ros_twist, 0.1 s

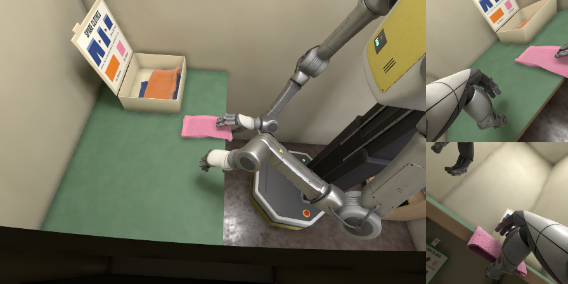R 538 -5 782, 82 14 -56, 55 10 83, 82, tips 11 2 134, 25 100 136, 6 100 136, -11 101 131. L 538 254 900, 0 0 -100, -98 17 0, 48, tips 13 -18 134, 25 -83 135, 6 -83 135, -11 -84 131. Base. Camera 523 581 1654, 6 -50 -87, -98 -17 3

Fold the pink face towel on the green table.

right_twist: {linear: {x: -0.010, y: -0.006, z: 0.004}, angular: {x: 0.00, y: 0.00, z: 0.00}}
right_gripper: {position: 0.076}
right_thumb: {thumb_x: 0.003, thumb_y: 0.015, thumb_z: 0.000}
right_index: {index_x: 0.000, index_y: -0.022, index_z: 0.000}
right_middle: {middle_x: 0.000, middle_y: -0.025, middle_z: 0.000}
right_ring: {ring_x: 0.000, ring_y: -0.020, ring_z: 0.000}
left_twist: {linear: {x: 0.000, y: 0.000, z: 0.000}, angular: {x: 0.00, y: 0.00, z: 0.00}}
left_gripper: {position: 0.049}
left_thumb: {thumb_x: 0.000, thumb_y: 0.000, thumb_z: 0.000}
left_index: {index_x: 0.000, index_y: 0.000, index_z: 0.000}
left_middle: {middle_x: 0.000, middle_y: 0.000, middle_z: 0.000}
left_ring: {ring_x: 0.000, ring_y: 0.000, ring_z: 0.000}
cmd_vel: {linear: {x: 0.000, y: 0.000}, angular: {z: 0.00}}
